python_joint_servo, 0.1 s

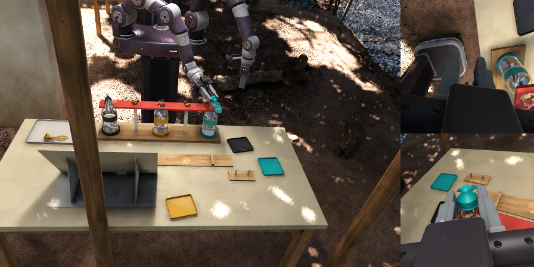R joints -59 46 48 64 35 -56 -12, 455 266 237, 84 48 -27, 50 -87 0, 31. L joints 43 3 61 79 0 36 27, 324 435 248, 1 0 -100, 94 -35 1, 24. Torso joints 790. Base. Camera 1768 27 1071, -77 12 -62, 7 99 10
right.servo_j([-1.030, 0.804, 0.839, 1.120, 0.602, -0.978, -0.213])
right.gripper.move(0.031)
left.servo_j([0.749, 0.061, 1.059, 1.380, 0.005, 0.635, 0.465])
left.gripper.move(0.024)
torso.move(0.790)
base.move(0.000, 0.000, 0.000)

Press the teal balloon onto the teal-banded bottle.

right.servo_j([-1.035, 0.833, 0.835, 1.098, 0.600, -0.989, -0.209])
right.gripper.move(0.000)
left.servo_j([0.749, 0.060, 1.059, 1.381, 0.006, 0.636, 0.464])
